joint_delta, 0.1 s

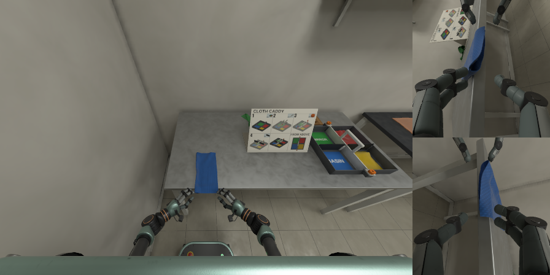R joints -14 2 65 110 -51 -118, 398 -79 795, 65 73 -21, 31 0 95, 42, tips 0 -31 146, 12 29 147, -12 29 146. L joints -15 2 65 111 -51 -118, 398 85 796, 66 -73 -21, -31 -1 -95, 42, tips 0 30 146, 12 -29 146, -12 -29 146. Torso joints 836. Base. Head 0 49. Camera 130 0 1595, 66 0 -75, 0 -100 0

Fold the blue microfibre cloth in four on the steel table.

R530483478473509507500i500500500m500500500 L531485472485507502499t500500500i500500500m500500500 B500500500
